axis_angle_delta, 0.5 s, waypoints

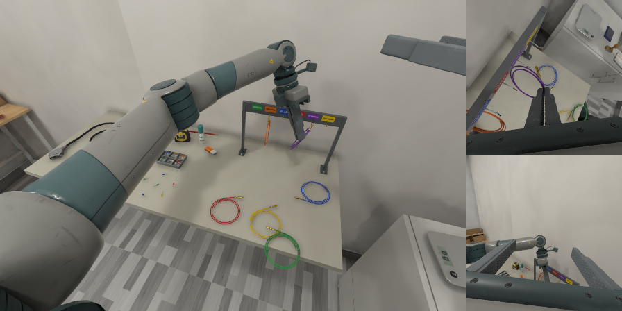R 558 -138 554, 73 68 -7, 67 -74 -12, 128. L 747 -8 215, -12 -41 -90, -74 -57 36, 4. Camera 136 25 655, 70 23 -68, 31 -95 0

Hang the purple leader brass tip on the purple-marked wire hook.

right position: 0.0 0.0 0.0; rotation: -0.67 -0.68 0.30 0.1
left position: 1.2 0.3 -0.8; gripper: 0.6
